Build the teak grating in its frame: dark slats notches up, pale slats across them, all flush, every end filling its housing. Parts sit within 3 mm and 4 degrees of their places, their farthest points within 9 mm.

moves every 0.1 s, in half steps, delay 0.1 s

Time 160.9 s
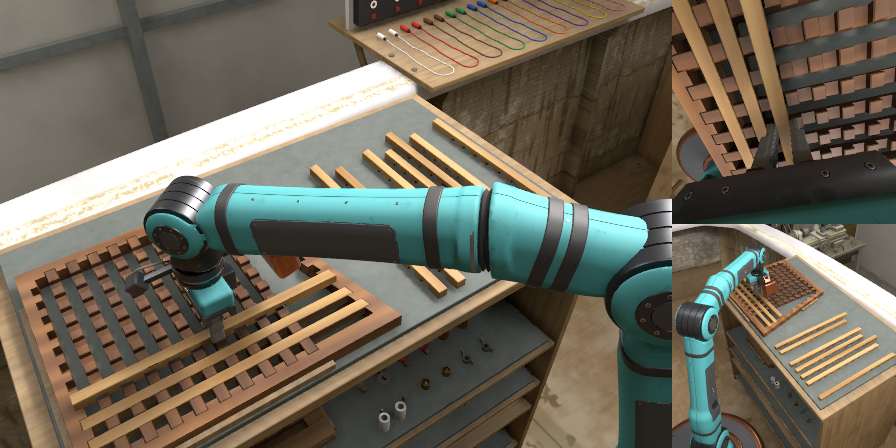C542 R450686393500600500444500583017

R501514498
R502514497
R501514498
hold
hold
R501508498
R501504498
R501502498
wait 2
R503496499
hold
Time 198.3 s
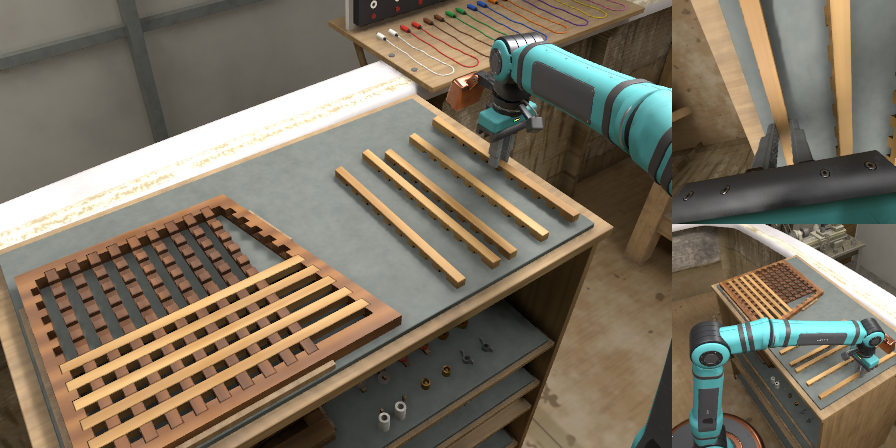C542 R579690504500600500417500445017

R428430453502522501500
R406444439500528500500
R392466431499532502500
R385482427499536502500
R384492427499536502500
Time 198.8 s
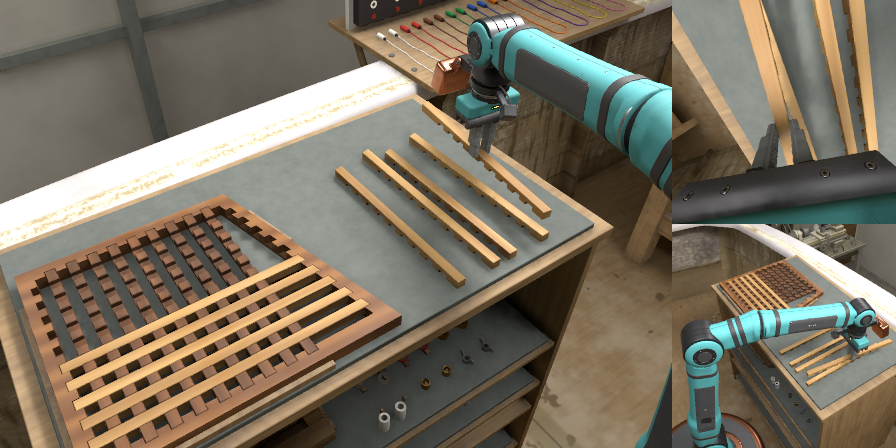C542 R564678494501600500409501459017

R383494426500536500500
R383498426500536500500
R383498427499536502500
R383498426500536502500
R384498425500536502500
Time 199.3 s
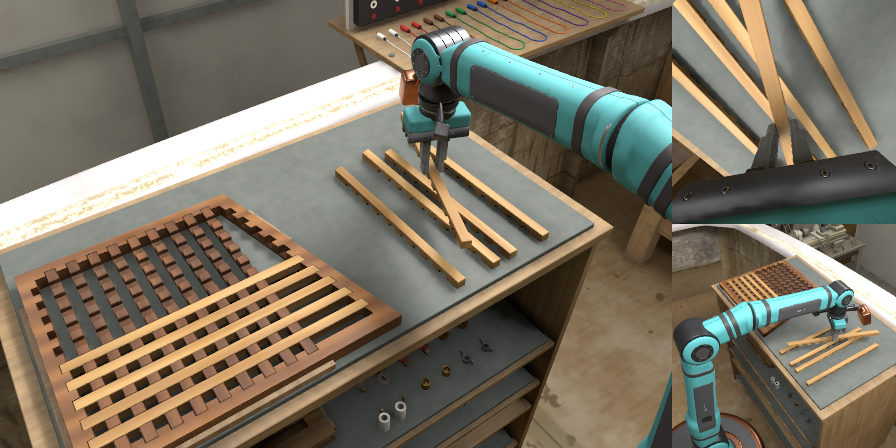C542 R539677479501600500401501485017

R385498426500534502500
R385498427500534502500
R384498427500536502500
R384498426500536500500
R383496426498536500500
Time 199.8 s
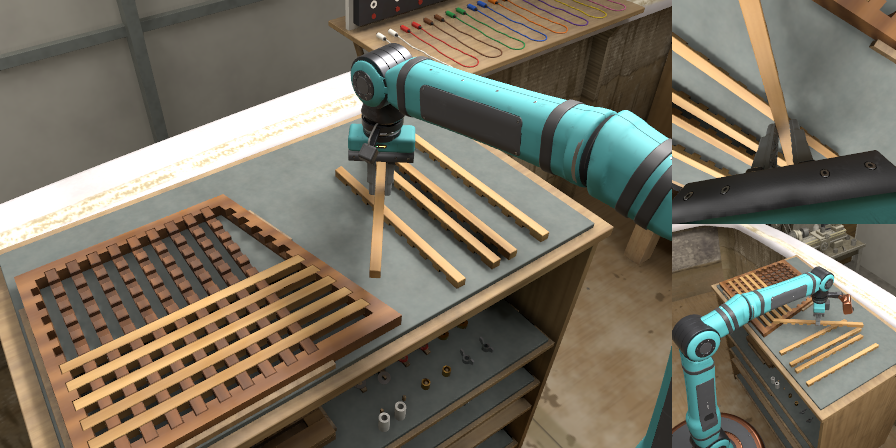C542 R513677464500600501401500511017

R384496426498536500500
R385498427498536502500
R386498426501534502500
R386496427501534502500
R385496428498534501500
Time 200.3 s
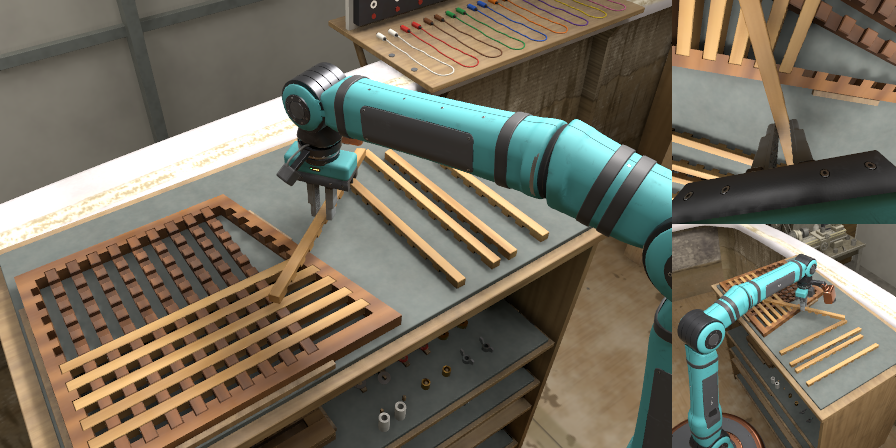C542 R488677448500600500407500537017

R385498427498536501500
R385498427498536501500
R386498426499536503500
R385496426498536504500
R386498426497536502500
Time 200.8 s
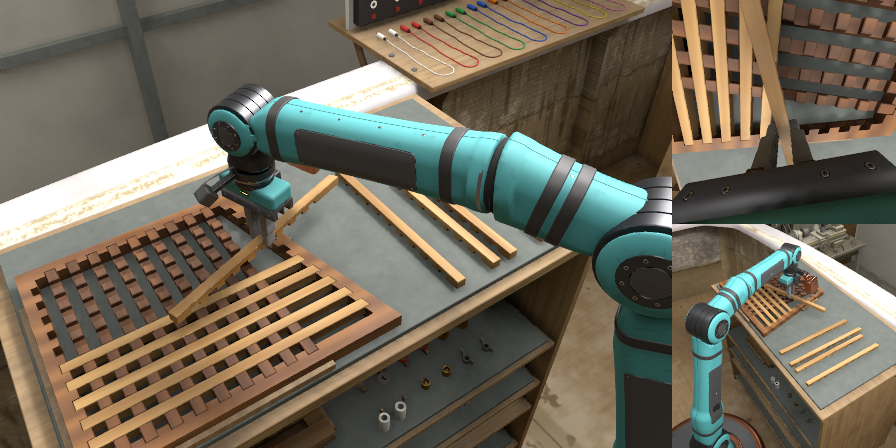C542 R463677433500600500420500560017

R385500427497534503500
R389506429499534501500
R397512435499532501500
R421522448499524502500
R449528465499516502500
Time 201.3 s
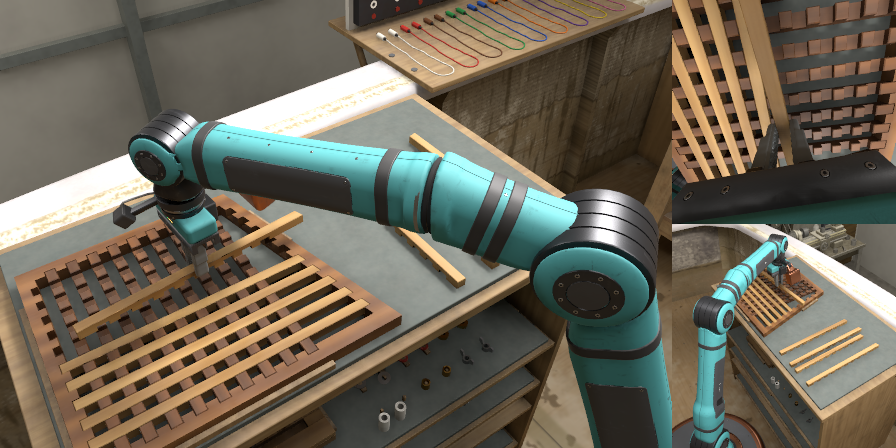C542 R439678418499600500439500579017

R476526482
R491520492
R499512497
hold
hold
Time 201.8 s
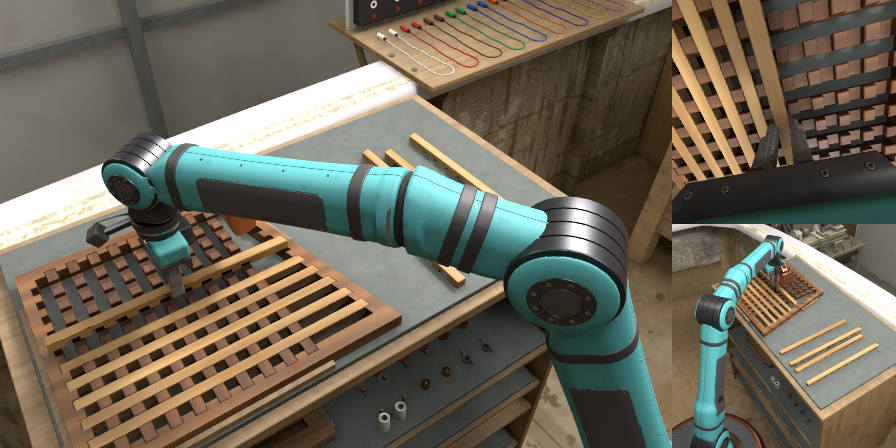C542 R432684413499600499444500583017

hold
hold
hold
R503494499
R504494501
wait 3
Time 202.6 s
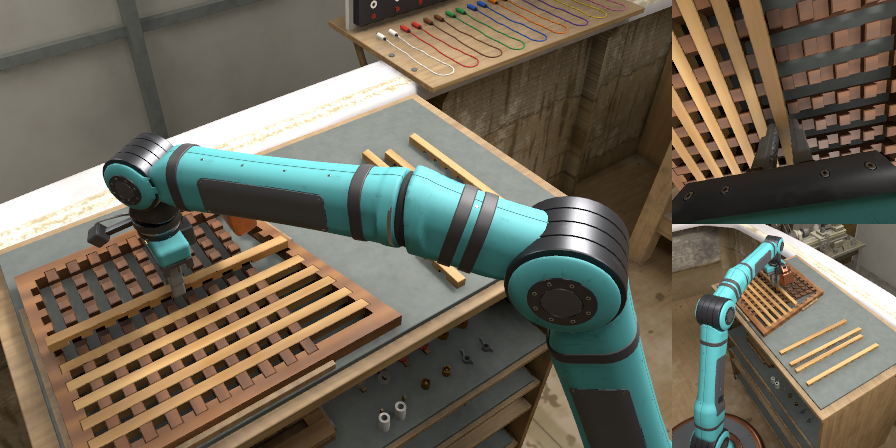C542 R432684414499600499444500583017

R504502498
R504506498
R504506498
R503504499
R504502501
R506502502
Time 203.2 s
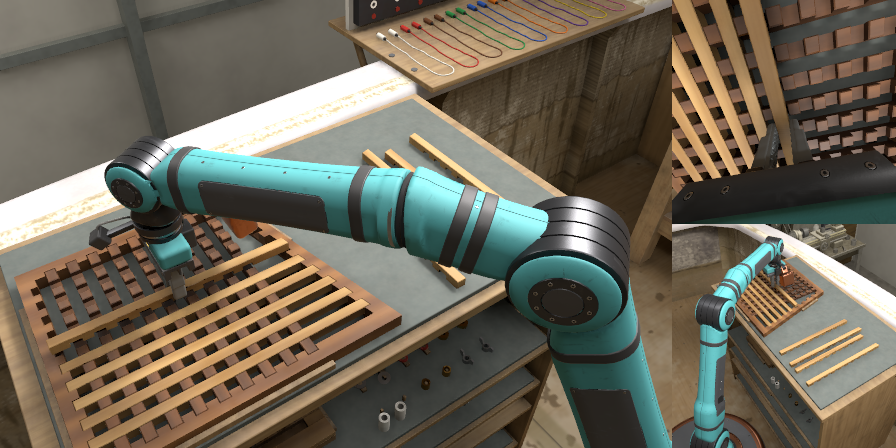C542 R432685414499600499444500583017

R506502502501500498500
R504504501
R503506499501500498500
R503510499
R501512498
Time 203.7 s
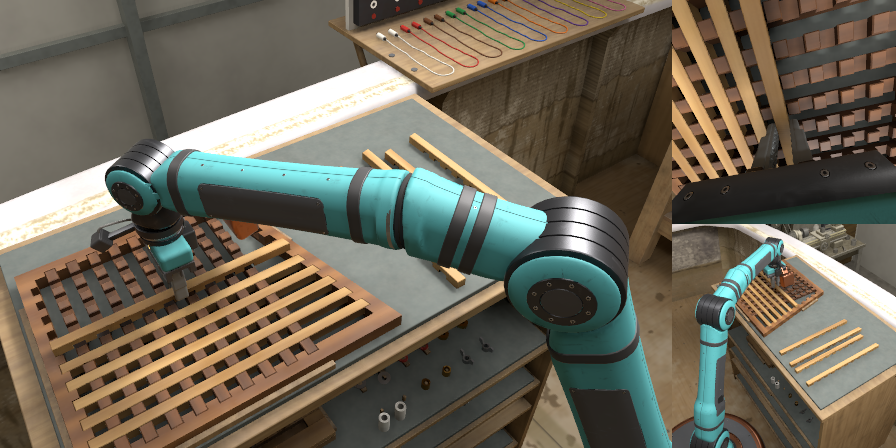C542 R432686414500600500445500583017

R501512498
R501514498
R501512498
R501510498
hold
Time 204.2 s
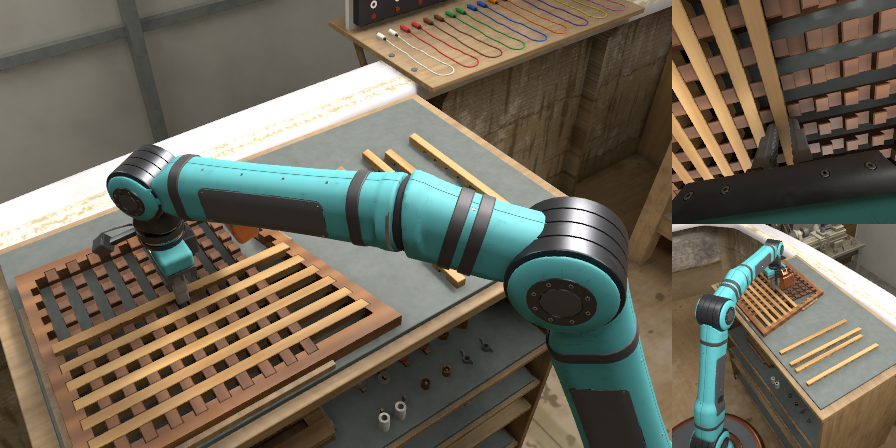C542 R432688414500600500445500583017

R501506498
R501502498
hold
hold
R503496499
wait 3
R503496499500500500511
hold
hold
R502488497
R502478497
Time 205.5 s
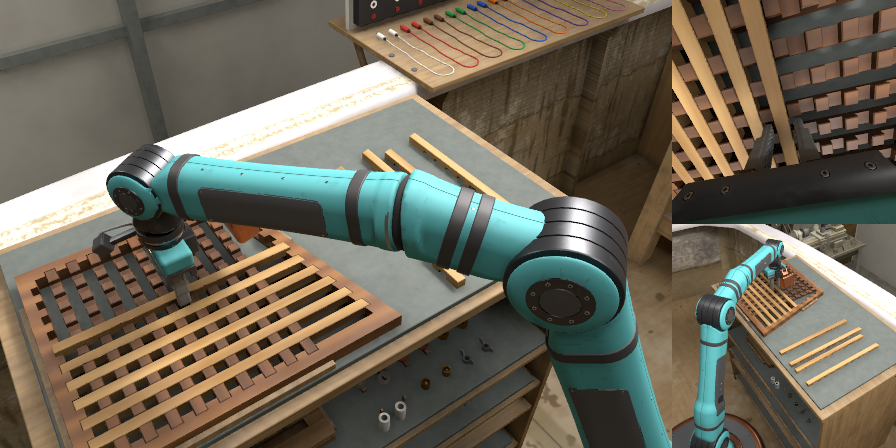C542 R432688414500600500445500583028

R506476492
R510482485
R514492478
R516498477
R514502483
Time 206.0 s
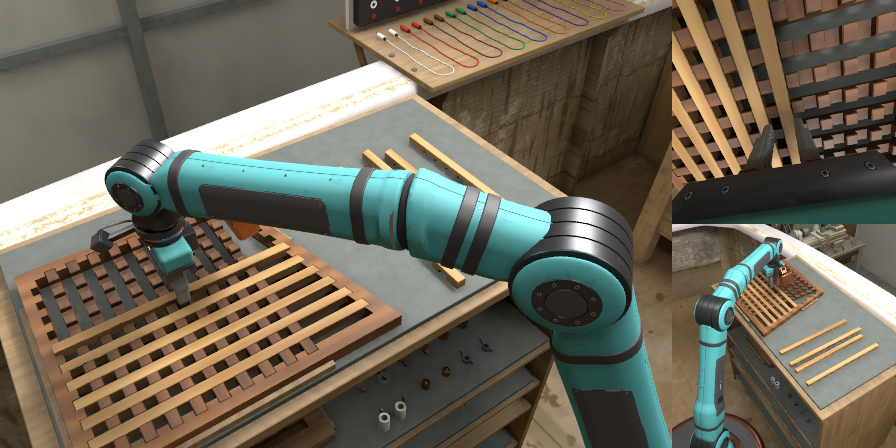C542 R433685412500600500445500583028

R508506491
R505510496
R503514499
R503514499
R501516498
